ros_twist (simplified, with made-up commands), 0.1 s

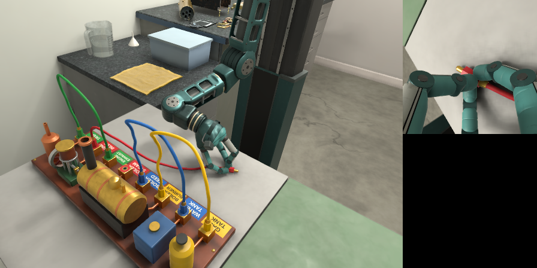R 311 146 19, -17 59 -79, 22 -76 -62, 3, tips 0 1 140, 12 7 149, -13 7 149. Base. Camera 806 468 581, -59 -53 -61, -69 72 5

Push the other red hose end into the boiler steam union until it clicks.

twist: {linear: {x: 0.000, y: 0.000, z: 0.000}, angular: {x: 0.00, y: 0.00, z: 0.00}}
gripper: {position: 0.001}
thumb: {thumb_x: 0.000, thumb_y: -0.024, thumb_z: 0.021}
index: {index_x: 0.040, index_y: 0.021, index_z: 0.047}
middle: {middle_x: -0.036, middle_y: 0.020, middle_z: 0.042}
cmd_vel: {linear: {x: 0.000, y: 0.000}, angular: {z: 0.00}}
